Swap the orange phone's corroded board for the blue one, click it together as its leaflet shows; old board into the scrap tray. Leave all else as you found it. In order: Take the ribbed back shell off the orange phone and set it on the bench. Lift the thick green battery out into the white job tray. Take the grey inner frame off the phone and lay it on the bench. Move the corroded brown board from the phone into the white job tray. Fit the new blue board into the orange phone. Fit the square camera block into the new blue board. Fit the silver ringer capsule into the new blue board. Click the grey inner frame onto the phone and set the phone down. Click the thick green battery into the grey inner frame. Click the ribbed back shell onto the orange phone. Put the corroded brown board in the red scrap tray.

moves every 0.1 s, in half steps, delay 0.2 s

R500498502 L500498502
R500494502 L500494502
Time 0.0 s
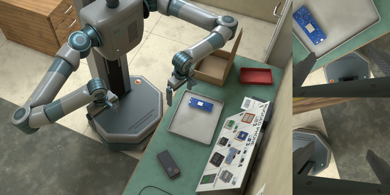C556 R444831434500600500426500432128e366790415 L533832468500600500426500432128e589776530

R500486502e502490500 L500486502e498490500
R500474502e502476500 L500474504e500478500
R500460504e502462500 L500460504e500462500
R500448504e502452498 L500448504e500450498
R500436504e506448496 L500436502e498444498
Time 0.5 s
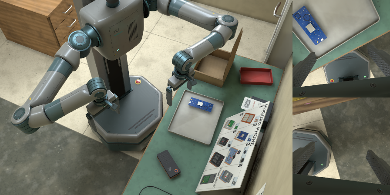C556 R444830434500600500426500433128e366789415 L533830468500600500426500432128e589774530

R500442502e506454498 L500444502e498452498
R500444502e504454498 L500446502e498452498
R500452504e502456500 L500452504e500456498
R500448504e502452500 L500448504e500452500
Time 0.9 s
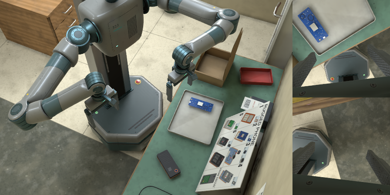C556 R444820434500600500426500433128e367780415 L533820468500600500426500432128e589765530

R500444504e502446500 L500444504e500448498
R500440502e502444498 L500442502e500444498
R500448502e502450500 L500448502e500452498
R500450502e502454500 L500450502e500454498
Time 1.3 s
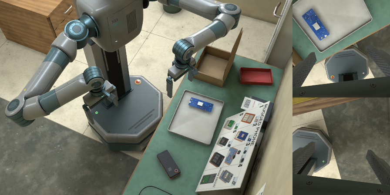C556 R444812434500600500426500433128e367772415 L533812468500600500426500432128e589757530

R500446504e502450500 L500446504e500450498
R502440504e504444498 L500442504e500444500
R500440504e504446498 L500442504e500446500
R500448504e504454498 L500450504e500454498
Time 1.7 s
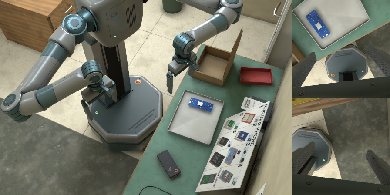C556 R444803434500600500426500433128e367763415 L533803468500600500426500432128e589748530

R500454502e502458500 L500454502e498458498
R500452502e502454500 L500452502e500454498
R500448502e502450500 L500448502e500450498
R500448504e500448500 L500450504e500450500
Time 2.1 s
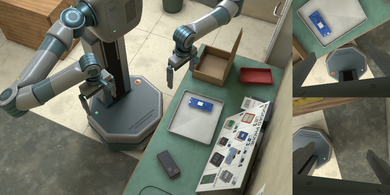C556 R444793434500600500426500433128e367754415 L533794468500600500426500432128e589739530

R500458504e500454500 L500458504e502458498
R500472504e498466502 L500472504e500472498
hold
hold
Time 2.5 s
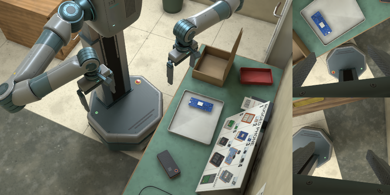C556 R444785434500600500426500433128e366745415 L533786468500600500426500432128e589730530

hold
hold
hold
R524516489500502500460 L490502506502492506460
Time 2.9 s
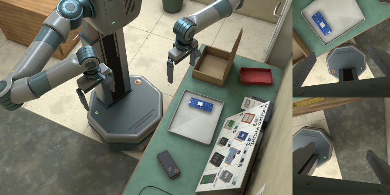C556 R444784434500600500426500433128e366743416 L533785468500600500426500432128e589729530

R551536471500506500460e542516483 L480508509504482514460
R577556456500508500465e563530476 L470516511507472522460
R589564446498508500500e573532474 L466518513507468526488
R594568444498508500500 L464518515509466526500
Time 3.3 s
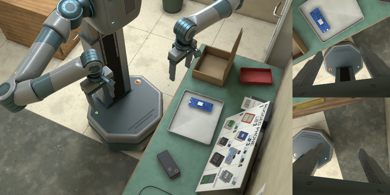C556 R449788431500600501425500434088e369745414 L531785468495600502430498428087e589730530

R594568444498510500500 L460516515507466526500
R594568444498510498500 L460516515509466526500
R594570444498510498500 L460518513509466526500
R592570444498510498500 L460518513509466528500
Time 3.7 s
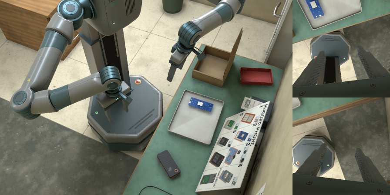C556 R465800421499600501421500438072e382751410 L524789470480598504447493416079e590737532

R594570442498510498500 L462518511507466528500
R594570442498510498500 L462516511507466528500
R596570443496508500500 L462516511507466526500
R596570445496508500500 L460514511509466526500
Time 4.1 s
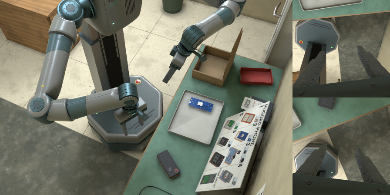C556 R480812411500600501418500443072e395758409 L518792472463593503467490406079e592745536

R594570444496510498500 L462514511509466526500
R594570442498510498500 L462516511509466528500
R594570442498510498500 L462516509507466528500
R596568443498510498500 L464516509507466526500
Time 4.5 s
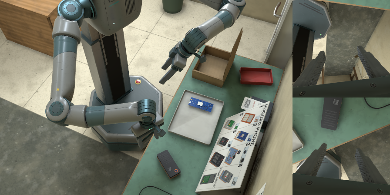C556 R496825401499600501415500447072e411765409 L511795473449586499488492401079e593753541

R592568444496510498500 L464514509507468526500e505544538
R571566458 L470512507507472522500
R547560471 L474508507506478518500
R522540489498502498500 L484504504504486512500
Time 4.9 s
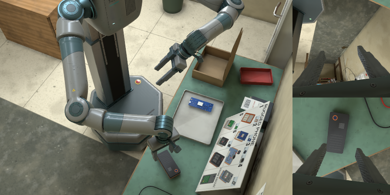C556 R512837391499600501412500452072e428769411 L505798474437577492509497400079e595761547

hold
hold
hold
hold
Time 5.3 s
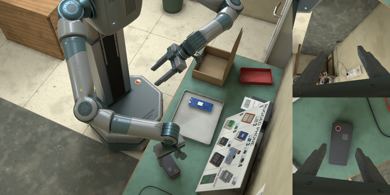C556 R517844388500600500411500454072e435771414 L502799474433573488517500401079e595765551

hold
L500498504
R500494502 L498498506
R500494504
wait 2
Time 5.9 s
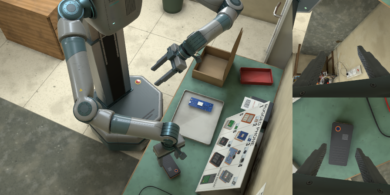C556 R517844388500600500411500454072e435771414 L502799474433573488517500401079e595765551

L500498502
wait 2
L498498502
L492498500500498502500
L486498498502494506500
L478496493504490510500e496506498
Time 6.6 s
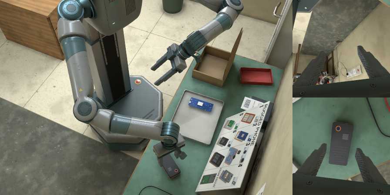C556 R517843388500600500411500454072e435771414 L502799475433573488517500401079e595765551

L472496489508486514500e496506496
L464496485510482518500e494506494
L456496483511478522500e492514494
L450494481513474526500e492514496
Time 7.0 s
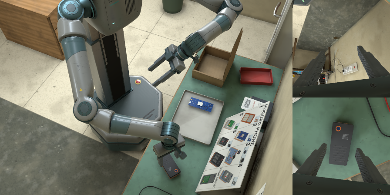C556 R517843388500600500411500454072e435771414 L498799473429569486523504403079e595766551

L447492477517472530500e490520496
L445490473521468535500e488520494
L443488468523466539500e486524494
L441486466527462541500e486526494
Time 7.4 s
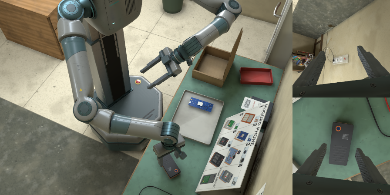C556 R517843388500600500411500454072e435771414 L490798469422559481536517408079e593768550

L443484462529460545500e484528494
L445484461533458549500e484530494
L451482457537458553500e484530496
L455484455541456555500e482532494
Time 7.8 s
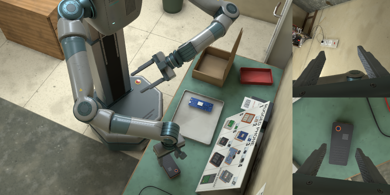C556 R517844388500600500411500454072e435771414 L480796463414543471547542423079e591772549

L463486453542456559500e480534495
L471488451544454561500
L481492449544454563500
L489496450546454565500
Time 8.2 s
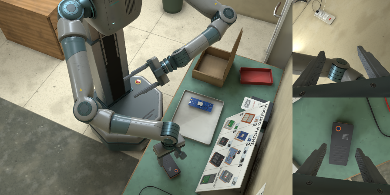C556 R517843388500600500411500454072e435771414 L473794454413523456545574449079e588776547

L499504450546454569500
L509510452546454571500e472546499
L521518455546454571500e472546501
L529524461544456573500e474538499
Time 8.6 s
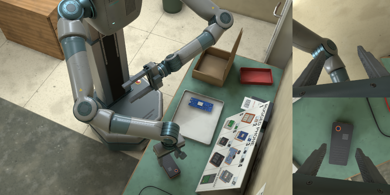C556 R517843388500600500411500454072e435771414 L471794445422505437519597483079e585780545

L537532465542456573500e474536497
L545540473540456573500e474536499
L553546481538456573500e476532497
L556554489534456571500e476530497
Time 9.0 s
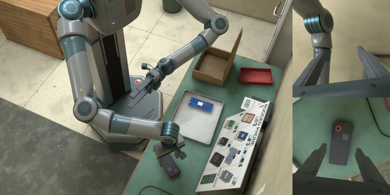C556 R517843388500600500411500454072e435771414 L476799438442494419477597509079e581787545

L560558498530456569500e476528495
L564560506526456567500e476528497
L566562514522456563500e476526497
L563562522518456561500e476524497
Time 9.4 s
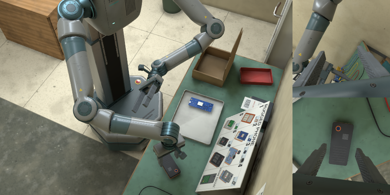C556 R517843388500600500411500454072e435771414 L486808436468493406436575516079e577793545

L561562530515458556500e476524497
L561560536513460552500e478522499
L559556540509462546500e480520499
L555552543507462542500e482518500
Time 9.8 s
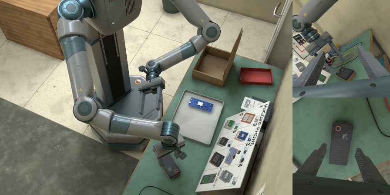C556 R517843388500600500411500454072e435771414 L497819439494497400411546503079e573797545

L551548545503464538500e480518497
L547542545501468534500e482516498
L543538545499470530500e486514500
L537534545499474526500e486514500
